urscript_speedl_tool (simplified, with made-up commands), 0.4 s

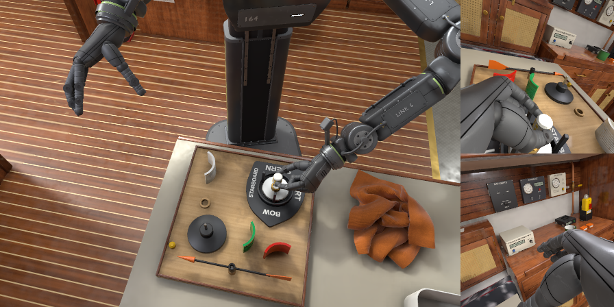R -196 430 375, 30 63 -71, -89 -10 -45, 81, tips 13 -10 103, 18 89 104, 3 90 105, -11 90 102, -24 88 86. L 109 753 403, -83 52 20, 22 -3 98, 9, tips 13 -24 104, 13 -54 105, 6 -38 53, -9 -35 47, -18 -35 43. Base. Camera 842, -1 85 53, 100 1 0

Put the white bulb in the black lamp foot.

right: speedl(in_tool([0.000, 0.000, 0.000, 0.00, 0.00, 0.00]), a=5)
right: rq_move(0)
right: set_thumb([0.000, 0.000, 0.000])
right: set_index([0.000, 0.000, 0.000])
right: set_middle([0.000, 0.000, 0.000])
right: set_ring([0.000, 0.000, 0.000])
right: set_little([0.000, 0.000, 0.000])
left: speedl(in_tool([0.000, -0.001, 0.001, -0.01, 0.00, 0.01]), a=5)
left: rq_move(255)
left: set_thumb([0.000, 0.000, 0.000])
left: set_index([0.000, 0.000, 0.000])
left: set_middle([0.000, 0.000, 0.000])
left: set_ring([0.000, 0.000, 0.000])
left: set_little([0.000, 0.000, 0.000])
set_base([0.000, 0.000, 0.000])
